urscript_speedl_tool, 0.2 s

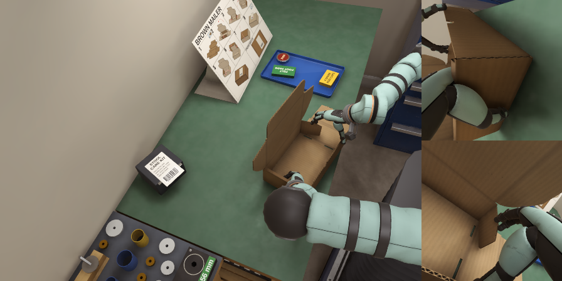R 258 924 667, -6 100 -3, -65 -2 76, 81, tips 13 -22 97, 18 96 100, 3 92 104. L 99 975 506, -51 81 29, -55 -5 -83, 11, tips 16 -27 104, 16 -48 105, 3 -52 102. Base. Camera 996, -11 81 58, 99 13 0

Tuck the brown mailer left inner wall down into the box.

speedl(in_tool([0.001, 0.002, 0.001, 0.00, 0.00, 0.00]), a=5) # right
rq_move(0) # right
set_thumb([0.000, 0.000, 0.000]) # right
set_index([0.000, 0.000, 0.000]) # right
set_middle([0.000, 0.000, 0.000]) # right
speedl(in_tool([-0.006, -0.002, -0.012, 0.11, 0.09, 0.06]), a=5) # left
rq_move(212) # left
set_thumb([0.002, 0.015, 0.002]) # left
set_index([0.002, -0.013, 0.002]) # left
set_middle([0.000, -0.007, 0.003]) # left
set_base([0.000, 0.000, 0.00])
